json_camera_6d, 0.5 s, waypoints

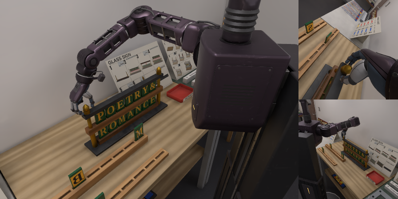R -250 37 819, 20 71 67, -75 55 -36, 38, tips 12 14 104, 20 64 105, 5 64 105, -8 33 56, -18 33 50. Base. Camera 729, -1 -82 -58
{"arm": {"position": [-0.250, 0.037, 0.819], "rotation": [0.631, 0.435, -0.642, -0.751, 0.552, -0.363], "gripper": 0.038, "thumb": [0.012, 0.014, 0.104], "index": [0.020, 0.064, 0.105], "middle": [0.005, 0.064, 0.105], "ring": [-0.008, 0.033, 0.056], "little": [-0.018, 0.033, 0.050]}, "base": [0.000, 0.000, 0.000]}

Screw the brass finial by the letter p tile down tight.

{"arm": {"position": [-0.251, 0.043, 0.824], "rotation": [0.996, -0.063, 0.055, 0.082, 0.590, -0.803], "gripper": 0.038, "thumb": [0.012, 0.014, 0.104], "index": [0.020, 0.064, 0.105], "middle": [0.005, 0.065, 0.105], "ring": [-0.008, 0.033, 0.056], "little": [-0.018, 0.033, 0.049]}, "base": [0.000, 0.000, 0.000]}
